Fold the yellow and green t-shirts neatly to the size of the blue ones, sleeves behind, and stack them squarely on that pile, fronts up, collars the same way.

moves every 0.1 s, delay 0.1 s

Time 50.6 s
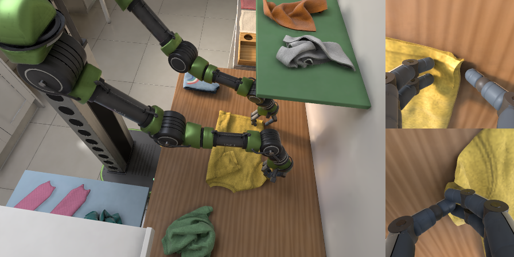C560 R581730330500600500409500542000t500498640i512502644m488506645e479667347 L584738398500600500599500488040t500529645i512472646m488472646e489668436

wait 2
L497502501t500498500i500501500m500501500
L496502501t500491498i500506499m500506499
L495502501t500495500i500505500m500504500
L494502501m500504501
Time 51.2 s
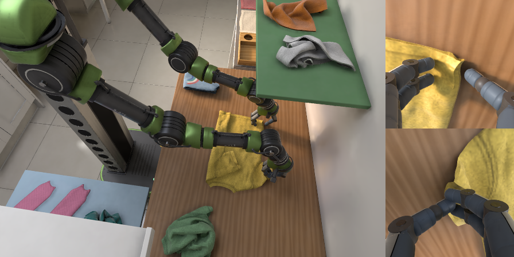C560 R581730330500600500409500542000t500498640i512502644m488507645e479667347 L583738398499600500599501488036t500526645i512473646m488473646e489668436

L493502502t500497501i500503501m500503501
L493502502i500503501m500503501
L493502502t500495500i500503501m500504501
L493503501t500496500i500504501m500504501
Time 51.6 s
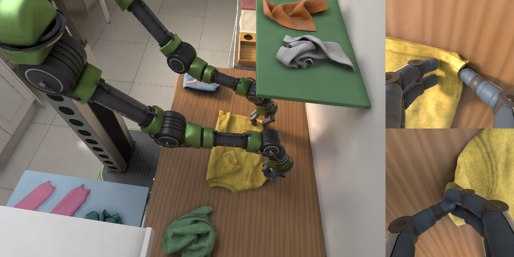C560 R581730329500600500409500542000t500498640i512502644m488507645e479667347 L582738398500600500599500488025t500521646i512479646m488479646e487670436

L493503501t500495500i500504501m500504501
L493503502t500496500i500504500m500504500
L493503502t500495500i500504500m500504500
L493503502t500496500i500504501m500504501
